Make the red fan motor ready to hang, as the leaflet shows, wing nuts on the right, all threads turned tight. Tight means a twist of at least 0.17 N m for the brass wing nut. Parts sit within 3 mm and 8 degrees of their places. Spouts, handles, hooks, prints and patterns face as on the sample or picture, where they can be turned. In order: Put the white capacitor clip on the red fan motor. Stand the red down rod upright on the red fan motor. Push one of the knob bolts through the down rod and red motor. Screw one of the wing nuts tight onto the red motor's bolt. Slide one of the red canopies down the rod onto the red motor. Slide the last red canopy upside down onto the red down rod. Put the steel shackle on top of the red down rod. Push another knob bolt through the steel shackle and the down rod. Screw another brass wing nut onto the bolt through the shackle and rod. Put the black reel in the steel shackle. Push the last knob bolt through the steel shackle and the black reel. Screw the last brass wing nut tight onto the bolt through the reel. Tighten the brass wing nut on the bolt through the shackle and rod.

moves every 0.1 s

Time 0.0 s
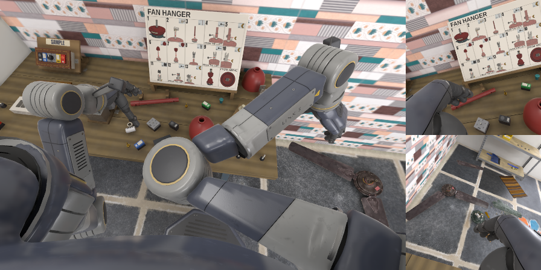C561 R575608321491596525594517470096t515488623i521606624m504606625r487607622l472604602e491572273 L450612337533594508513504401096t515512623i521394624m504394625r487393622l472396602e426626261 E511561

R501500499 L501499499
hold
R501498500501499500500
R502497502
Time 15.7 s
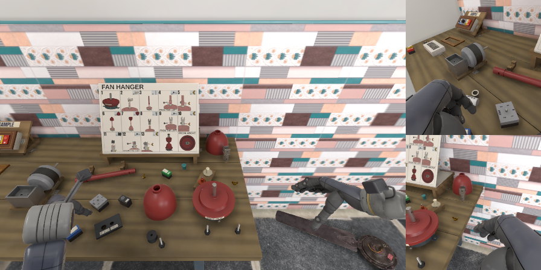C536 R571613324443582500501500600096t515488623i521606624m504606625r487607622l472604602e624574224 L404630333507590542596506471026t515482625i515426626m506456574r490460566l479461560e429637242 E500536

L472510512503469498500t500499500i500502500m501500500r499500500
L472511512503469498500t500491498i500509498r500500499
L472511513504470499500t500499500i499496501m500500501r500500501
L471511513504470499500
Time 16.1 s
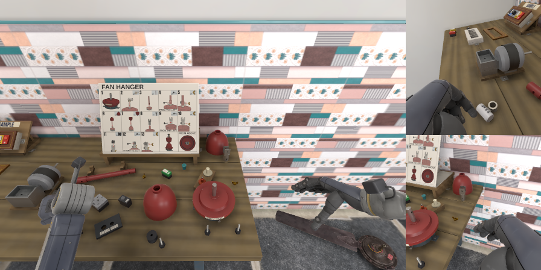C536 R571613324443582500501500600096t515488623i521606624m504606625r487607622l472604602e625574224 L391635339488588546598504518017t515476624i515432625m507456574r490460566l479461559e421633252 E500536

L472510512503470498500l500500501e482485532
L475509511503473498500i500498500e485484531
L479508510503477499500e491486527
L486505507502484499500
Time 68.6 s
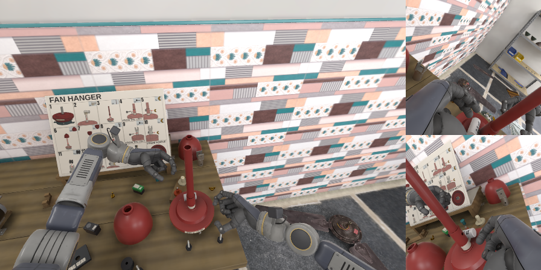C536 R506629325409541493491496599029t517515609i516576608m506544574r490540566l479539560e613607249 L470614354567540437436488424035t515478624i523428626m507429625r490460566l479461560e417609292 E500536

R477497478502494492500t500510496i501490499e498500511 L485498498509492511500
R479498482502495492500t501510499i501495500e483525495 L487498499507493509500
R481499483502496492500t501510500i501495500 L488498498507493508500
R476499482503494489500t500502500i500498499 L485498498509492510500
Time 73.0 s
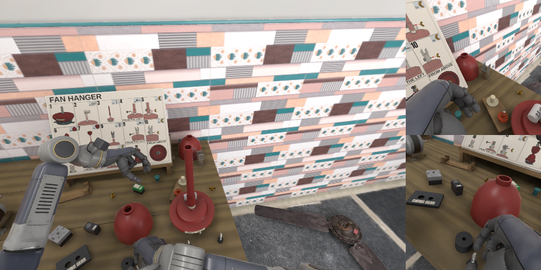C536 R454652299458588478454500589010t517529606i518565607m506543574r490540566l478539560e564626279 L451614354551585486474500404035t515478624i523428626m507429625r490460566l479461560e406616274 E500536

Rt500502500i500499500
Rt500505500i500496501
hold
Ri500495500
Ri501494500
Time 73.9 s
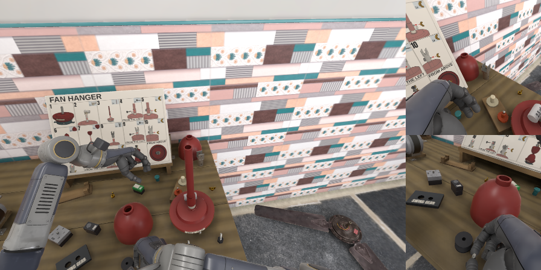C536 R454652299458588478454500589000t517536607i519555608m506543574r490540566l478539560e564626279 L451614354551585486473500404035t515478624i523428626m507429625r490460566l479461560e406616274 E500536

Rt500501500i500499500
Rt500501498i500498498
Rt501503497i501496497m500500497r500500497l501501498
Rt501505497i501494496
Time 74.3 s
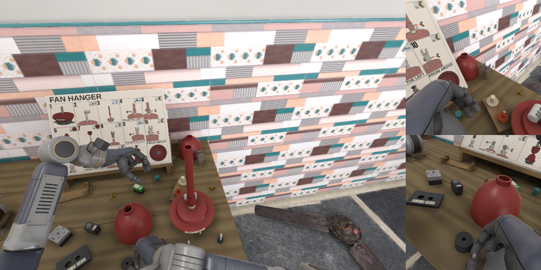C536 R454652299458588478454500589000t517536606i519553608m506543573r490540566l479539559e564626279 L451614354551585486473500404035t515478624i523428626m507429625r490460566l479461560e406616274 E500536

Rm500500497r500500497l501500497
Rt500506498i501494497m500500497r500500497l501500498
Rm500500497r500500497l500500498
Rm500500497r500500497l500500498
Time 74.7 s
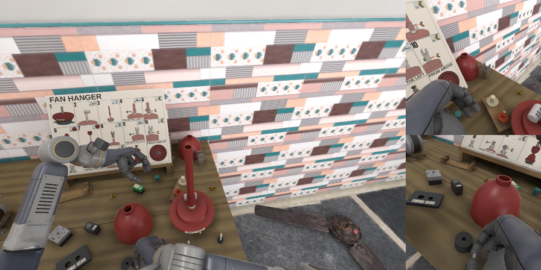C536 R454652299458588478454500589000t518536606i519553608m506544569r490540562l479540556e564626279 L451614354551585486473500404035t515478624i523428626m507429625r490460566l479461560e406616274 E500536

Rm500500497r500500497l500500498
Lt500501500i500497500m500502499
Rt501506497m500500497r500501497l500501498 Lt499510502i498488502m499513492
Lt500522502i496476501m498524475
Rm500500497l500501498 Lt500529499i494473498m499523461
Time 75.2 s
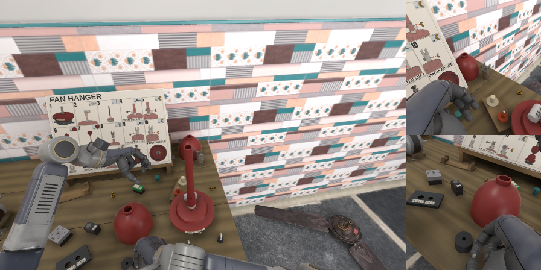C536 R454652299458588478454500589000t518536606i519553608m507544566r490540558l478540553e564626279 L451614354551585486473500404040t515484626i523421627m506436621r490460566l479461560e406616274 E500536

Lt500524496i496478496m499515463
Rm500501498r500501499l500501498 Lt500514497m501505474
Lt500507498i497495498m501501489
Lm501500494
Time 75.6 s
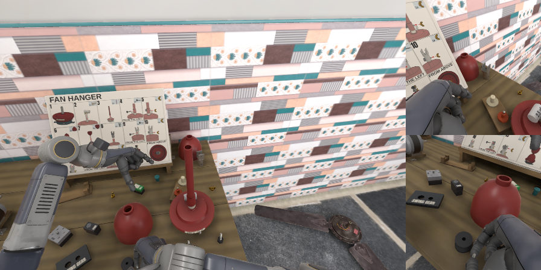C536 R454652299458588478454500589000t518536606i519553608m507544563r490541557l478541551e564626279 L451614354551585486474500404071t515511623i518395624m506456578r490460566l479461560e406616274 E500536

Rm500501500r499501499
hold
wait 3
R500498499 L501498499t500497501i499502501
R500495499 L499496496499499498500t500486501i499516501
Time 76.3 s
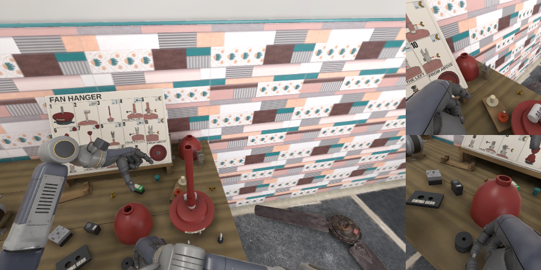C536 R454652299458588478454500589000t518536606i519553608m507545563r490542556l478542551e564626279 L451614354551585486474500404072t515512623i515395624m506456574r490460566l479461560e406616274 E500536

R501491499 L497493491499498494500t500483500i499518497
R501483500500501502500 L493489483497496487500t500486498
R501475502499503505500 L490485476496495482500t500490493i501512485
R502468507497505510500e505498500 L487481470495494478500t501489485i502511486e505515475
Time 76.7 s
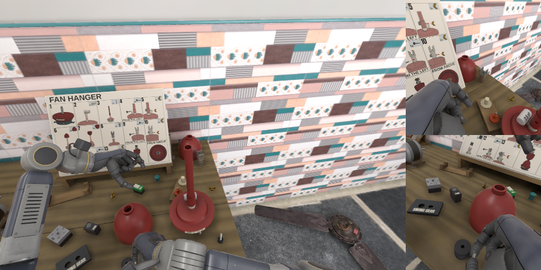C536 R454644300454586479456499590000t518536606i519553608m507545563r490542556l478542551e564626280 L448609348566574486479500402043t515494622i515415619m506456574r490460566l479461560e407620268 E500536

R503462512495506515500 L486479467494493475500t501490485i502511488e508516473
R503458516494508521500 L486478466493492473500t501489489i501510496
R502458518493510525500 L487479466493492474500t500494497i500500499
R502458519492511527500 L489481469494493476500t500496498i500502499m500500499r500500499l500500499
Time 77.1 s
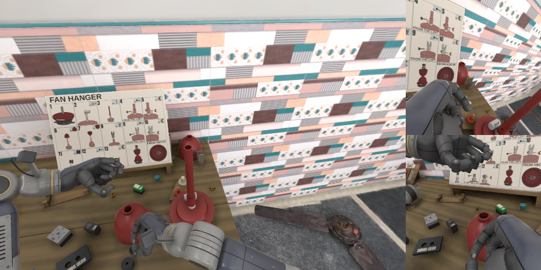C536 R454629306433571478466496594000t518536606i519553608m507545563r490542556l478542551e568628275 L443600335588545489490497401025t516482607i517428608m506456574r490460566l479461560e413628256 E500536

R502458518492511527500e499511477 L491483473495495480500t500498499i500503500m500501500r500500501l500501500
R501459518493511527500e495510480 L493488481496497486500t500497499m500500501
R501459518493511527500e490509482 L496493488498498491500m500500501r500500501l500500501
R500459518492511526500e486508485 L499496494t501497500i500501500
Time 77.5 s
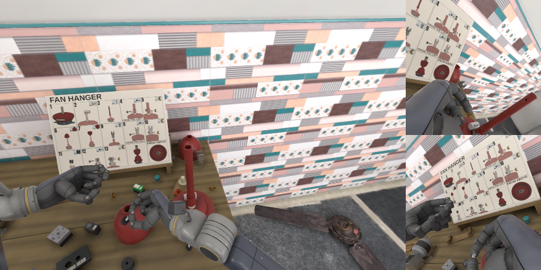C536 R453606316405530487486498599000t518536606i519553608m507545563r490542556l478542551e565633266 L439593325598519495496492400019t516478606i517431608m506457575r490460566l479461560e419632251 E500536

R500460518492511526500e483507488 L501498498500500499500t501497499i501504498m500500499r500500499l500499499
R499464515493510524500e482506491 L501500499t501498500i500499500l501500500
R500469512495509520500e483504494 Li500499500
R500478509496507515500
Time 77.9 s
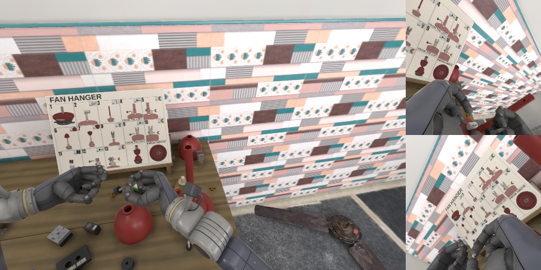C536 R452589324400495501500506600000t518536606i519553608m507545563r490542556l478542551e558635263 L439593325598518495496492400016t517475606i517431607m506457574r490460566l479461560e419633250 E500536

R500487505497504510500 Lm500500501
R501493502
hold
hold
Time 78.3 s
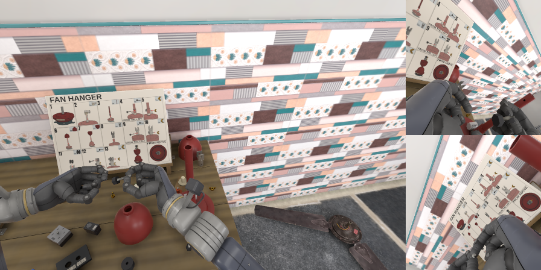C536 R452585326401486504503509600000t518536606i519553608m507545563r490542556l478542551e555635262 L439593325598518495496492400017t517475606i517431607m506457575r490460566l479461560e419633250 E500536

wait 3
R501500498
hold
R501499498 L501499499
hold
hold
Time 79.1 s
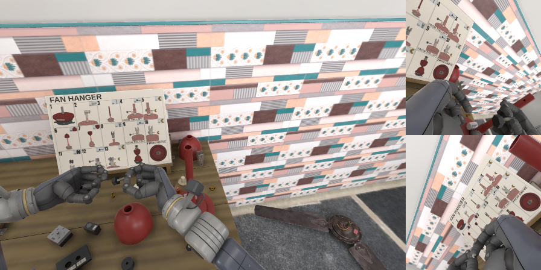C536 R452585326401486504503508600000t518536606i519553608m507545563r490542556l478542551e555635262 L439593325598518495496492400017t517475606i517431607m506457575r490460566l479461560e419633250 E500536

L506498498497499499500
L512496497494498498500
L517495497493497498500
L519494497494497498500
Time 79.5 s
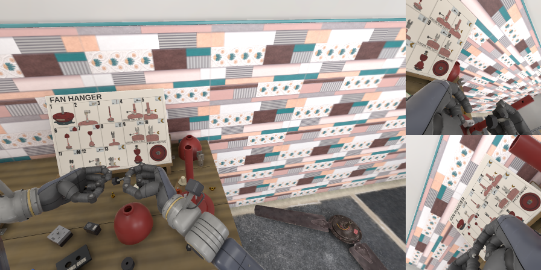C536 R452585325401486504503509600000t518536606i519553608m507545563r490542556l478542551e556635262 L443592324599515496499485401017t517475606i517431607m506457575r490460566l479461560e421633250 E500536

L517494498
L514494499
L511495500500500500500
L508496500
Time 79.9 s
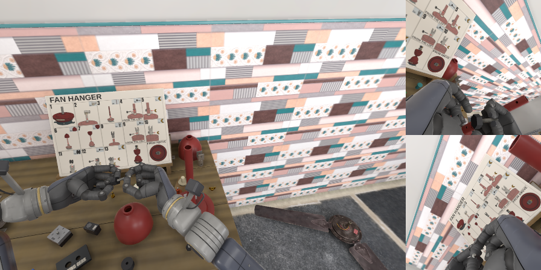C536 R452585326401486504503509600000t518536606i519553608m507545563r490542556l478542551e555635262 L449590324599514497500482402017t517475606i517431607m506457575r490460566l479461560e422634250 E500536

hold
L502499499
hold
hold
Lt500496500i500504500
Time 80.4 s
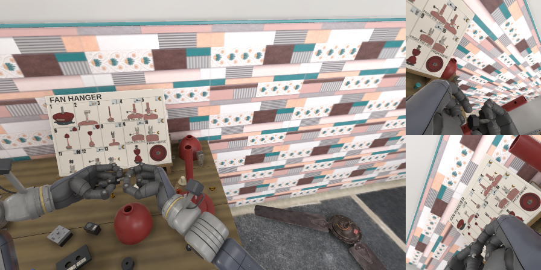C536 R452585326401486504503508600000t518536606i519553608m507545563r490542556l478542551e555635262 L450589324599514497500482402017t517475606i517431607m506457575r490460566l479461560e423634250 E500536

Lt500495500i500505500
hold
Rt500505498i501493496r500501500 Li500505500
Li500505500
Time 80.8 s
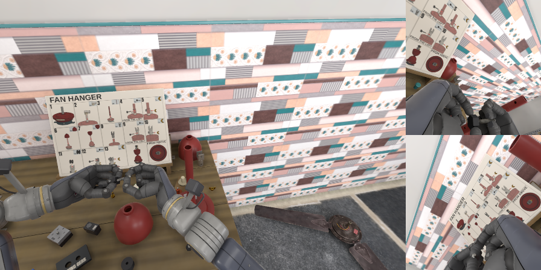C536 R452585326401486504503508600000t517536606i519553608m507545563r490543556l478542551e555635262 L450589324599514497500482402009t517470606i518436608m506457575r490460566l479461560e423634250 E500536

Lt500499500
Lt500498500i500505500
Lt500497500i500505500
Lt501495497i501505497m500500498l500500499
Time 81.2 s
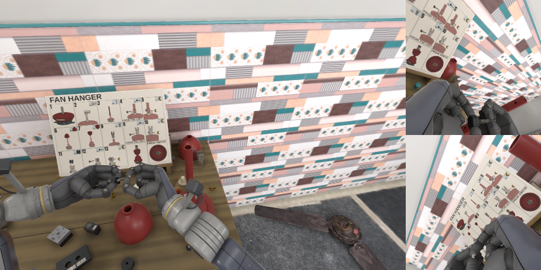C536 R452585326401486504503508600000t517536606i519552608m507545563r490543556l478542551e555635262 L450589324599514497500482402006t517469607i518440609m506457575r490460566l479461560e423634250 E500536

Lt501489494i502510493m500500497r500500497l500500497
Lt502484491i503515490m500500497
Lm500500497r500500497
Lt502483492i503517491m500500497r500500497l501500497
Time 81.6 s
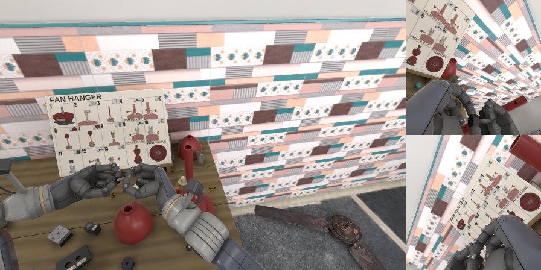C536 R452585325401486504503508600000t517536606i519552608m507545563r490543556l478542551e555635262 L450589324599514497500482402005t518468606i521440608m506457571r490460563l479461557e423634250 E500536

Li501517490m500500497r500500497
Lm500500497r500500497
Rt501504498i501495497 Lm500500497r500500497l500500498
Rt500502499i500498499
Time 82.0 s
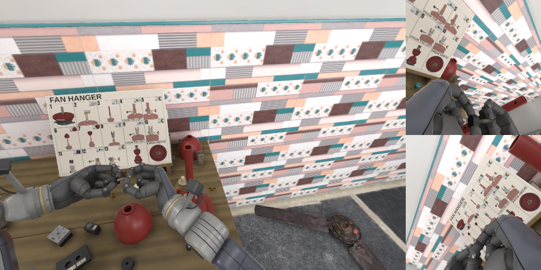C536 R452585326401486505503509600000t517536606i519552608m507545563r490543556l478542551e555635262 L450589324599514497500482402005t518468607i519440608m506456567r491461559l479461554e423634250 E500536

Rt500499500i500501500 Lm500500497l500499498
Rt500498500i500502500 Lm500500497r499499498
Rt500496501i500504500
Rt500495500i499504500 Lm500499498l500499499
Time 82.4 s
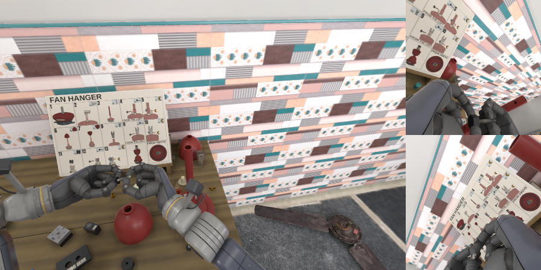C536 R452585325401486504503509600002t517533607i519555608m507545563r490543556l478542551e555635262 L450589324599514497500482402005t518468607i519440608m506456564r490460557l479460552e423634250 E500536

Rt500495500i499509500m500499505r500498503l501498504
Rt500499500i499507500m500498507r500498506l500499503 Lr500498499l500499499
Rm500498507r500499504l501498506
Rm500500506r500500502
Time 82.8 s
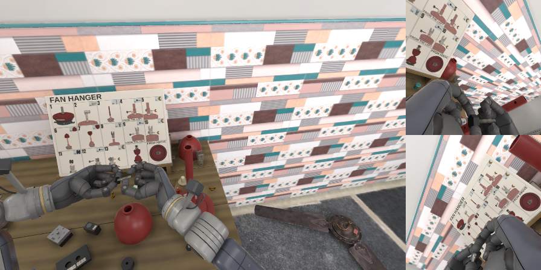C536 R452585325401486504503509600007t517531607i518563608m507543569r490541561l478540554e555635262 L450589324599514497500482402005t518468607i519440608m506455563r490458556l478459551e423634250 E500536

Rm500500505r500500502l500500502
Rl500500502
R502499499r500500502
R510498499r500500502
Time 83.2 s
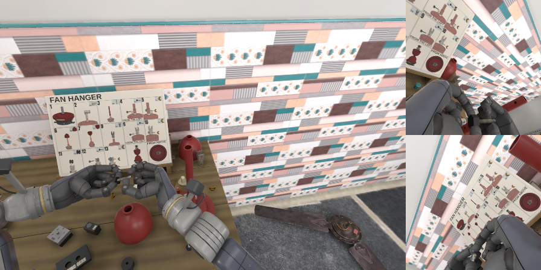C536 R453585326401486504503509600007t517531607i518563608m507543574r490541563l478539558e556635262 L450589324599514497500482402005t518468607i519440608m506455563r490458556l478459551e423634250 E500536

R519498499r500500502l501500502
R523497499r500500502
R522497499
R514498499r500499501
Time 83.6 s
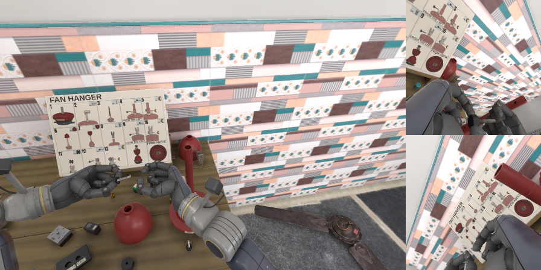C536 R462584326401486505504509600007t517531607i518563608m507543574r490541565l479539560e559636257 L450589324599514497500482402005t518468607i519440608m506455563r490458556l478459551e422634250 E500536

Rr500499501
hold
hold
R505502496501500499500
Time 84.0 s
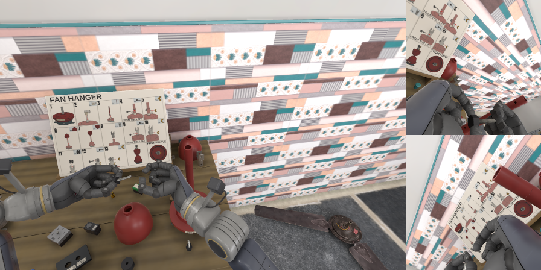C536 R462584325401486504503508600007t517531607i518563608m507543574r490540566l479539560e560637256 L450589324599514497500482402005t518468607i519440608m506455563r490458556l478459551e423634250 E500536

R511505491502500496500
R521511487503499491500
R530516484504498487500
R538518486505497484500
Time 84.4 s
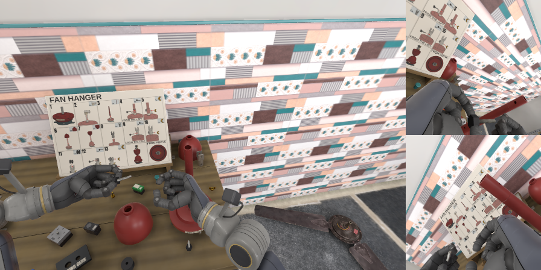C536 R471590321400498503503504600007t517531607i518563608m507543574r490540566l479539560e560638244 L450589324599514497500482402005t518468607i519440608m506455563r490458556l478459551e423634250 E500536

R543520490507496481500
R545521498508495478500
R546522508508495477500
R546522519507495478500
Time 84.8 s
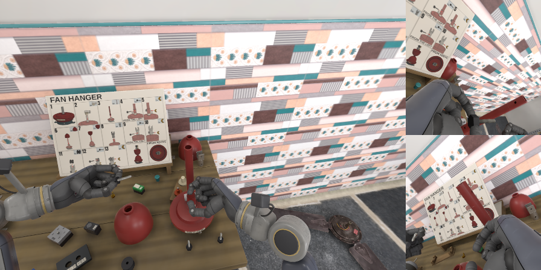C536 R493601321406533498496492600007t517531607i518563608m507543574r490540566l479539560e555639236 L450589325599514497500482402005t518468607i519440608m506455563r490458556l478459551e423634250 E500536

R544521526507496479500e539496534
R541520529507496479500
R540520530506497480500
R538520532507497481500
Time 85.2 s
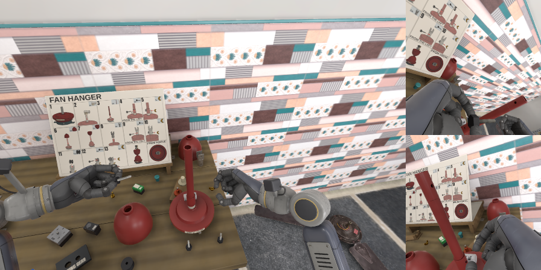C536 R511612334420561498486485598007t517531607i518563608m507543574r490540566l479539560e571636250 L450589324599514497500482402005t518468607i519440608m506455563r490458556l478459551e422634250 E500536

R537521532507497482500
R537522531506497482500
R536523529506497483500
R532522526505498485500
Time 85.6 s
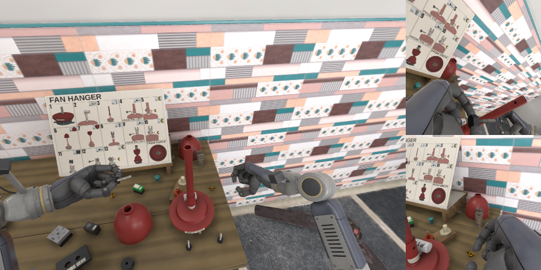C536 R528622348439579501477481595007t517531607i518563608m507543574r490540566l479539560e582630259 L450589324599514497500482402005t518468607i519440608m506455563r490458556l478459551e422634250 E500536

R528519521505499487500e514489510
R520513514504499490500
R512508508502499494500
R505504503
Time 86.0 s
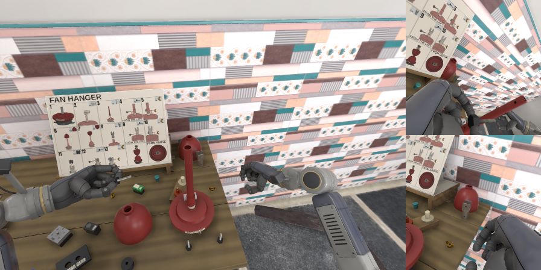C536 R536628354450586503472481594007t517531607i518563608m507543574r490540566l479539560e587627262 L450589324599514497500482402005t518468607i519440608m506455563r490458556l478459551e422634250 E500536

hold
hold
R500499499
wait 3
R499499499
hold
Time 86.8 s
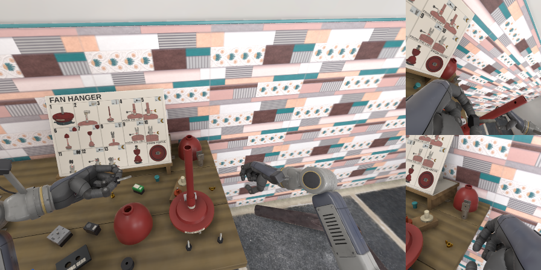C536 R536628354449586503473481594007t517531607i518563608m507543574r490540566l479539560e587627262 L450589324599514497500482402005t518468607i519440608m506455563r490458556l478459551e422634250 E500536

hold
hold
B498499505
B492497519
B485495537
